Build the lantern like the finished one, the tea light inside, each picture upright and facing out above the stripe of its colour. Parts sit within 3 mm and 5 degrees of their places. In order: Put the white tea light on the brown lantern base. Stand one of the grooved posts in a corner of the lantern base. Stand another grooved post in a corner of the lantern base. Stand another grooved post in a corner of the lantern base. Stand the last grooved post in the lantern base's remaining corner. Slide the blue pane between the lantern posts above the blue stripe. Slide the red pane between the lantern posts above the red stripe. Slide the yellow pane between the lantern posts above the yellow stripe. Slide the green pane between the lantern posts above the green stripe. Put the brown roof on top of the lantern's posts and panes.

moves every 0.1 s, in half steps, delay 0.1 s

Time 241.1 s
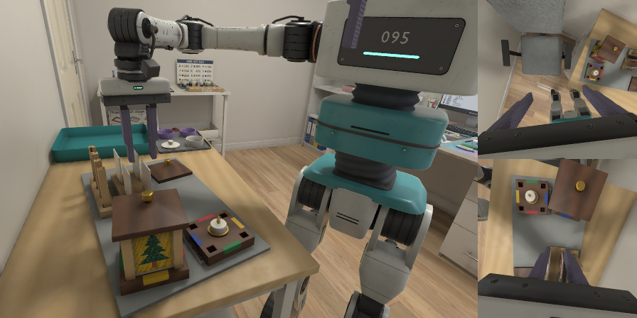C523 R446564389501600500415501448036e463498461 L546499325500600500418500557128e620445322

R393502540500494503500
R400508538
R412516532502496501500
R439522519
R467524511500498503500
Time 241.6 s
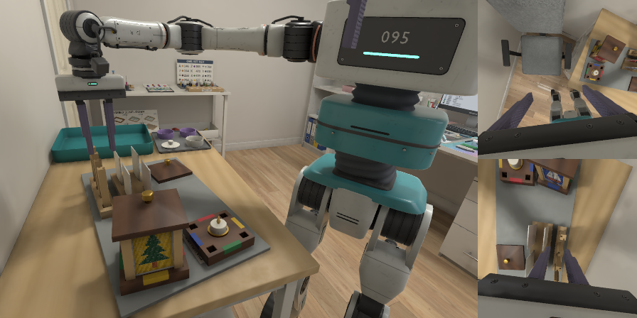C523 R421566399501600500417501444036e463499460 L546499325500600500418500557128e620445322

R488516503
hold
hold
hold
R498506499
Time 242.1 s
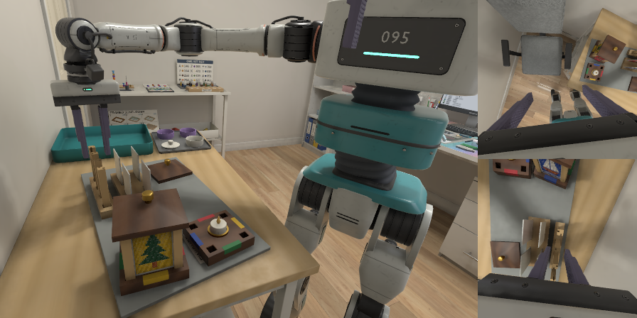C523 R416569400500600500417500444036e463500459 L546499325500600500418500557128e620445322

R498512499
R500528500
R500540500
R500546500
R501544498
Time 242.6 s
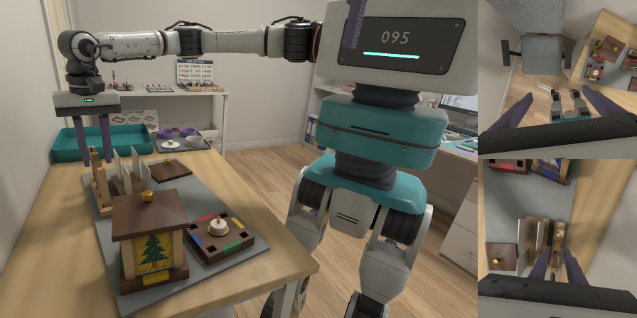C523 R416576400500600500417500444036e463502458 L546499325500600500418500557128e620445322

R501532498
R500518500
hold
hold
R500500500500500500464
hold
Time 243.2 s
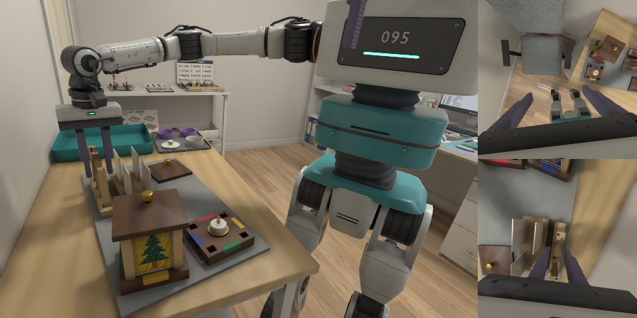C523 R416582400500600500417500444036e463504458 L546499325500600500418500557128e620445322

hold
hold
hold
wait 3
R500488500
R500472500
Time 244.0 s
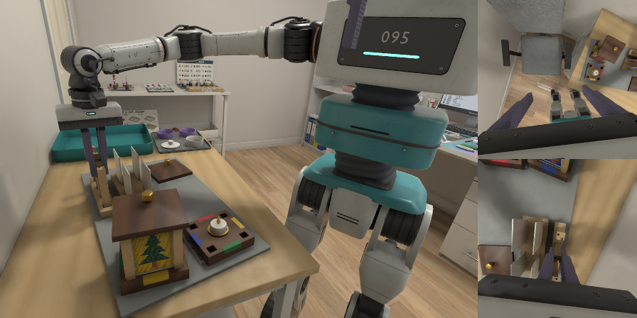C523 R416582400500600500417500444015e463504458 L546499325500600500418500557128e620445322

R500438500
R501406498
R509388494e497462500
R522386487
R550392472
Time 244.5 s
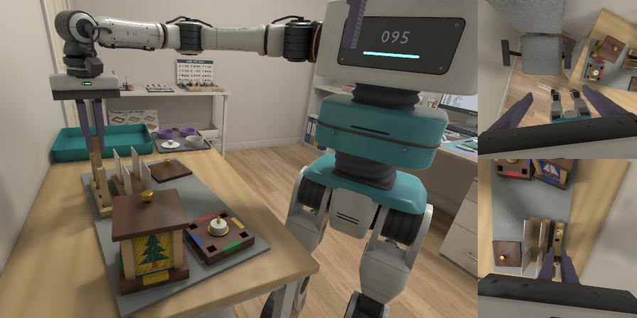C523 R417562399500600500417499444015e463498459 L546498325500600500418500557128e620445322

R575404459
R591430448501498498500
R600460442
R604486440
R605498438498498499500
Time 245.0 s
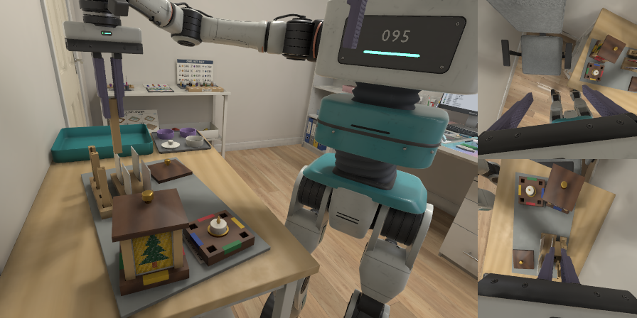C523 R438540388499600500418500443015e463492456 L546499325500600500418500557128e620445322

R607502440e498492459
R605502438e499492454
R605506438500498497500
R604518440
R600544442
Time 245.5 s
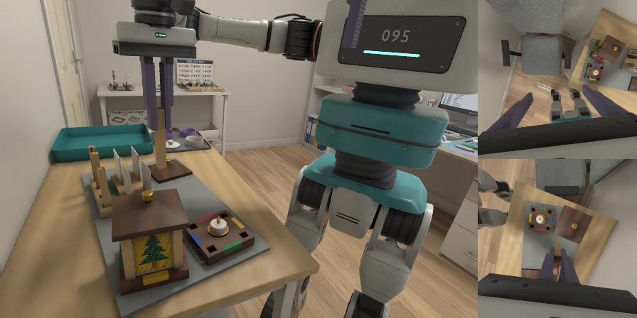C523 R467540371499600500419499442015e462491443 L546498325500600500418500557128e620445322

R595570446
R578590455
R559600467498498499500
R534600481
R513592492
